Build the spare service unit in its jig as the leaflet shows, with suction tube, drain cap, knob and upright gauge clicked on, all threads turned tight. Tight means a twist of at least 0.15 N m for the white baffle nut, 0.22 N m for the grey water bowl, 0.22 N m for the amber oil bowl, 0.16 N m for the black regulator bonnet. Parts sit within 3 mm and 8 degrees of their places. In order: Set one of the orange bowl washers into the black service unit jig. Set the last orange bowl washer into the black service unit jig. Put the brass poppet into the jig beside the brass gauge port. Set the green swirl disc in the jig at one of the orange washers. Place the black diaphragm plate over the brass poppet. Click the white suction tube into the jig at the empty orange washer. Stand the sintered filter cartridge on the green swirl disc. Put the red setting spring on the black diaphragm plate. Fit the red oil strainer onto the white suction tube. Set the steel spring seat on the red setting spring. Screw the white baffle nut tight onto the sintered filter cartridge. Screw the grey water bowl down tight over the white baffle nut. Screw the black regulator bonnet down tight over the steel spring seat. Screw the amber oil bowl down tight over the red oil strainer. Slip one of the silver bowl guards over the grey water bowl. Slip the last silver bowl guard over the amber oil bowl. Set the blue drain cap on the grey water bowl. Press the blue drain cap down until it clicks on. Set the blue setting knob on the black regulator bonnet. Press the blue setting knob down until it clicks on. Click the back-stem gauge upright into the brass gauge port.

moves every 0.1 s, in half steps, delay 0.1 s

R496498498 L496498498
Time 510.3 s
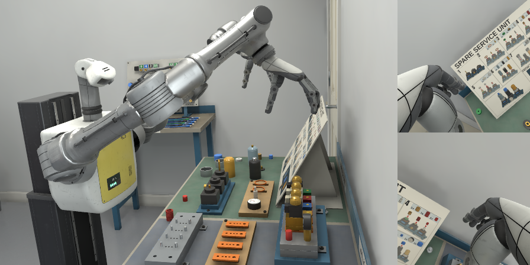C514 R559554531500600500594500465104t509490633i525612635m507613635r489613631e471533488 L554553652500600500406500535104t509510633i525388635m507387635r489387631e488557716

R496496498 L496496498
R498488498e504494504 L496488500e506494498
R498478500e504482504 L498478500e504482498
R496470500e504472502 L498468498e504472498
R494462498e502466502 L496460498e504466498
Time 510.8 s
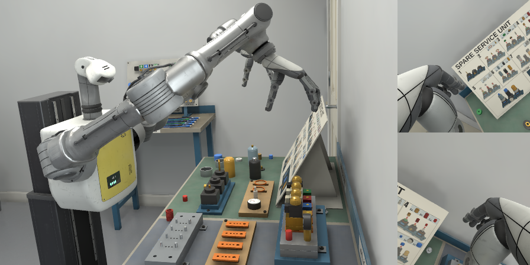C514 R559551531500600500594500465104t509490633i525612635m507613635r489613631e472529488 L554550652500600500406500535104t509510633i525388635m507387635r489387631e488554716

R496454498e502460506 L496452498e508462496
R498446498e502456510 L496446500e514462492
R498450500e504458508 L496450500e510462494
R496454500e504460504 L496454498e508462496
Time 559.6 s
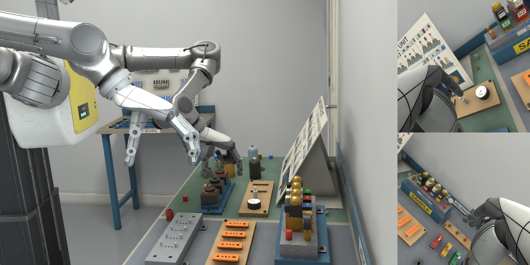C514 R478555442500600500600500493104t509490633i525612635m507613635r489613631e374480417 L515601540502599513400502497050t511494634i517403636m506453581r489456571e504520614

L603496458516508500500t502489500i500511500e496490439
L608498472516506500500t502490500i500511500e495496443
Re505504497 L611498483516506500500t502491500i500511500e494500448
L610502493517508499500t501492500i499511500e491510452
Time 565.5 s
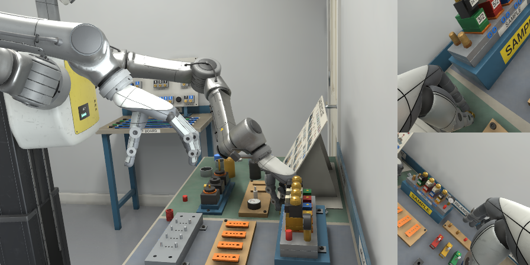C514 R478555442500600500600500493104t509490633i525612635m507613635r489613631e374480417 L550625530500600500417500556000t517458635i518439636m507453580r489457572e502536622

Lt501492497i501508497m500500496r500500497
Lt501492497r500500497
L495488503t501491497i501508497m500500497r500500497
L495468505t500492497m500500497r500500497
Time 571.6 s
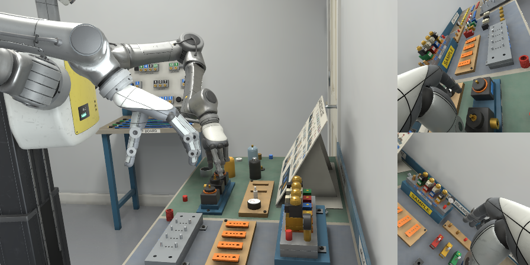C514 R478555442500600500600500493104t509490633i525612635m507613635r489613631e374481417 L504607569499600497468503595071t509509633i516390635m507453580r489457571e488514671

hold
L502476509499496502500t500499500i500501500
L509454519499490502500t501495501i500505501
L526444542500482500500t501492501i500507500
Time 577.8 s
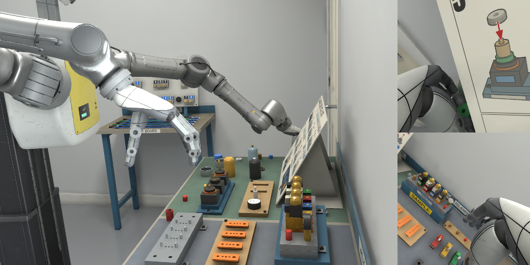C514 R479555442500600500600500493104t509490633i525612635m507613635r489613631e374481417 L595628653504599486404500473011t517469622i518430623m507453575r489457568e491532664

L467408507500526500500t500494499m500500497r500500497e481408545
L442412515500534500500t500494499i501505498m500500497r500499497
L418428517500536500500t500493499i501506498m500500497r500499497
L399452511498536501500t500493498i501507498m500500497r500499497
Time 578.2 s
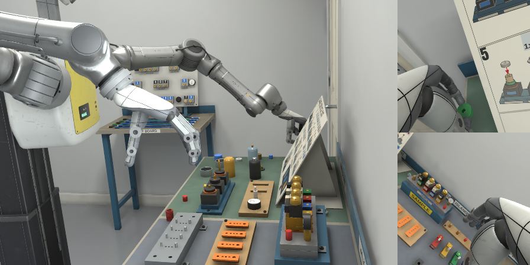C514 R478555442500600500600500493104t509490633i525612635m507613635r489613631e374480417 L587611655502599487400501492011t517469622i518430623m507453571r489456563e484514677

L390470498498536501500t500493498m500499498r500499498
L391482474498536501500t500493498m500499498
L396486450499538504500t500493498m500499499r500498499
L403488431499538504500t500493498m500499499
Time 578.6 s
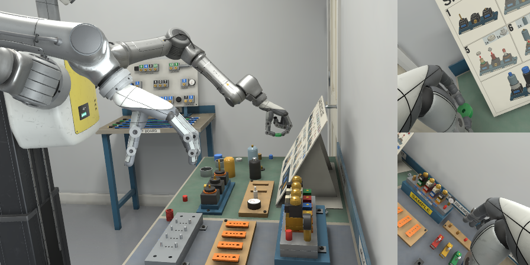C514 R478555442500600500600500493104t509490633i525612635m507613635r489613631e374480417 L566605652499599487402501517011t517468622i518430623m507452568r489455561e470506690

L409488423498538501500t500493498
L415492418498536501500t500493498
L419492417499536502500t500493498
L421492411499538504500t500493498e510474486
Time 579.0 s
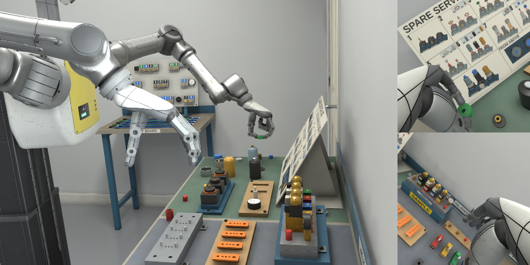C514 R478555442500600500600500493104t509490633i525612635m507613635r489613631e374480417 L548602637495599488410501543012t517468622i518430623m507451568r489453560e465503694

L423492410497538503500t500493498e516472482
L426492409498536501500t500493498e520480479
L428492409499536502500t500493498e522486479
L426492409499538502500t499493498e528486473
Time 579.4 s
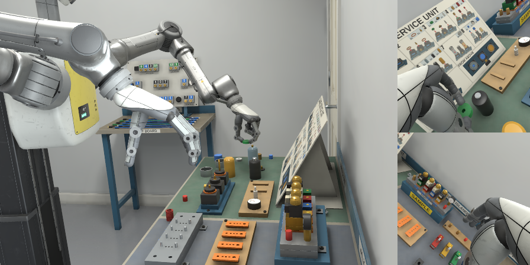C514 R478555442500600500600500493104t509490633i525612635m507613635r489613631e374481417 L532601618492599490424501565011t517468622i518430623m507451568r489453560e468500691

L428494409499536502500t499494499i501506498e534486466
L430494410499536502500t499494499i501507498
L431494412499534502500t499493498i501507497
L438498425498530499500t500492498i502508497
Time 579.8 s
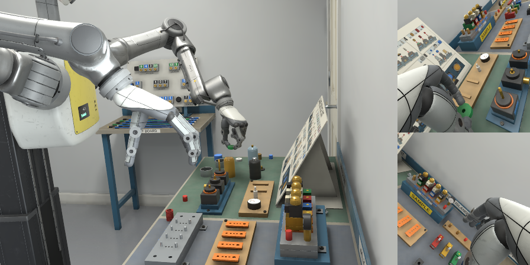C514 R478555442500600500600500493104t509490633i525612635m507613635r489613631e374481417 L518599599489599493444500583012t517469622i518430623m507451568r489453560e475498685

L450502440498524499500t499493499i501507498
L468514464498514501500t500493498i501508497
L483520485t499495499i500505498
L493516496t500497499i501504499m500500502r500501501
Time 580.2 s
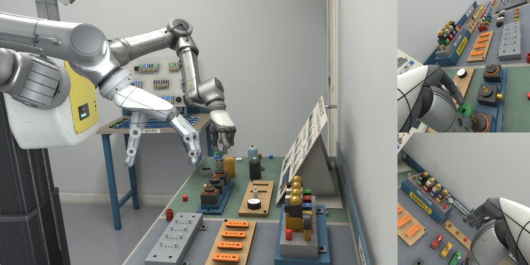C514 R478555442500600500600500493104t509490633i525612635m507613635r489613631e374481417 L509601588487599494456500590012t517469622i518430623m507451568r489453560e479502681

L498506501500500500500t500497499m500501503r500501502
Lt500496499m500501503r500501503
Lt499496499
hold
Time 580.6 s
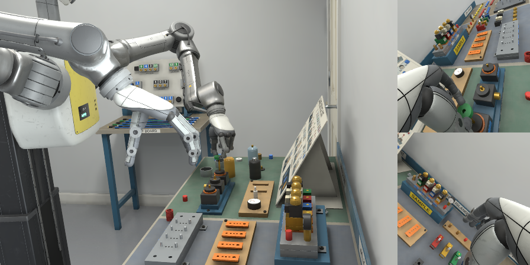C514 R478555442500600500600500493104t509490633i525612635m507613635r489613631e374481417 L509603588487599494456500590012t516469622i518430624m507452571r489454563e479503681

L499498502497500497500
L499500504495500495500
hold
L497502503
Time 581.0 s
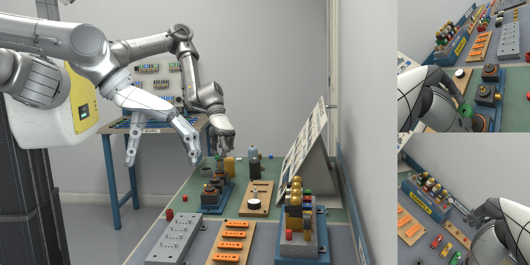C514 R478555442500600500600500493104t509490633i525612635m507613635r489613631e374481417 L509603588490599492456503590012t516469622i518430624m507452571r489454563e477505683

L498506501
L498512499
L498522499
L498532501
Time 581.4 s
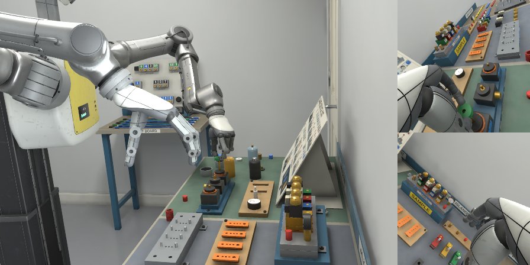C514 R478555442500600500600500493104t509490633i525612635m507613635r489613631e374481417 L509605588490599492456503590012t516469622i518430624m507452571r489454563e478508683

L498538501
L498536501
L498526501
L498512501
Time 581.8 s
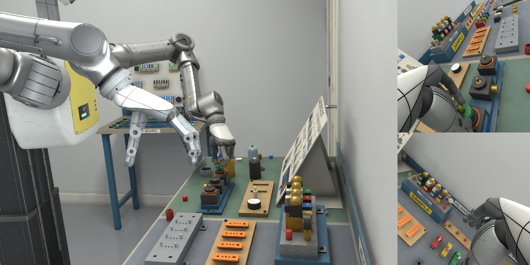C514 R478555442500600500600500493104t509490633i525612635m507613635r489613631e374481417 L509613588489599492456503590012t516469622i518430624m507452571r489454563e478516684

hold
L498500501
hold
hold
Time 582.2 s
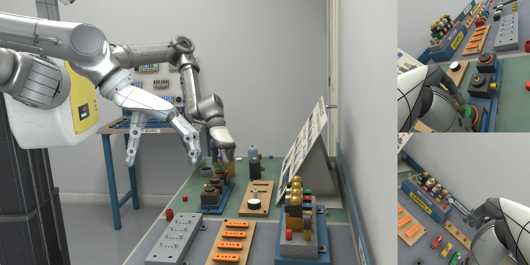C514 R478555442500600500600500493104t509490633i525612635m507613635r489613631e374481417 L509614588490599492456503590012t516469622i518430624m507452571r489454563e478516684

L498498501500498500500t499497500i500503499m500500501
Lt500499500i500501500
L498498501500498500500t500501500i500499500m500500499
L498498501500496500500m500500499
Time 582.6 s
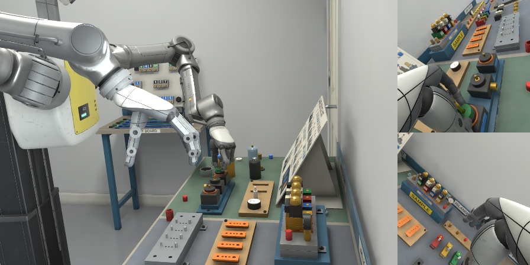C514 R478555442500600500600500493104t509490633i525612635m507613635r489613631e374481417 L509614588489599492455503589012t516470623i518430624m507452572r489454563e478517684

Lt500501500i500499500
L498498501498498499500t500501500i500499500
L498498501498498499500t500503500i500497500
L498496501500498500500t499505500i499495500m500500503r500501502
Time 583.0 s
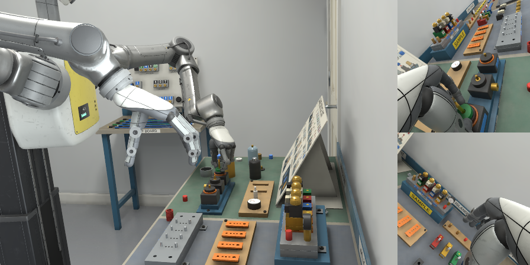C514 R478555442500600500600500493104t509490633i525612635m507613635r489613631e374481417 L509613588490599491453503588015t516471623i518428624m507452571r489454563e477518685

L498484499t499504500m500501506r500502505
L498470499501498498500m500500506r500501505
L498456501m500500505r500501505
L498450501500500500500m500500504
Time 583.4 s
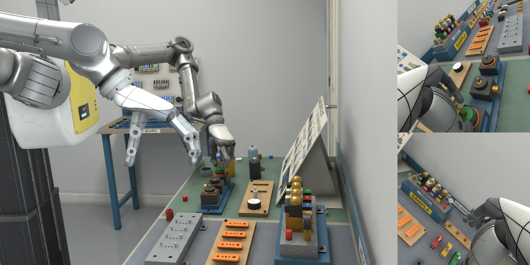C514 R479555442500600500600500493104t509490633i525612635m507613635r489613631e374481417 L509609587490599491452503588021t515475623i517424624m507453577r489456568e476514686

L498450501
L498458501r500500501
L499474502
hold
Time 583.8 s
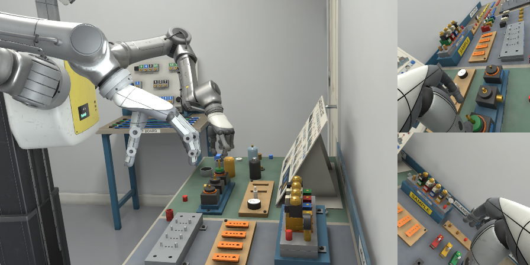C514 R478555442500600500600500493104t509490633i525612635m507613635r489613631e374481417 L509600588490599491452503588021t515476623i517424624m507453580r489457571e476506685

hold
hold
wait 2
Li500498501
Lt499506506i499491507
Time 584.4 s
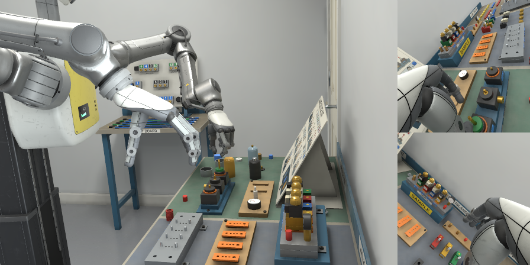C514 R478555442500600500600500493104t509490633i525612635m507613635r489613631e374481417 L509600588490599491452503588022t515476623i517422625m507453580r489457571e476506685

Lt496518511i498478511
Lt494529510i499471508
Lt496526504i501476502
hold
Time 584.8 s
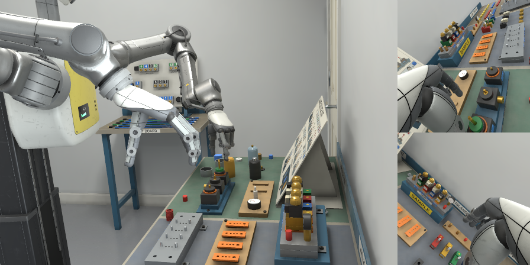C514 R478555442500600500600500493104t509490633i525612635m507613635r489613631e374481417 L509600588490599491452503588068t509505634i516389634m507453580r489457571e476506685

Lt499507498
hold
hold
Lt500501500
hold
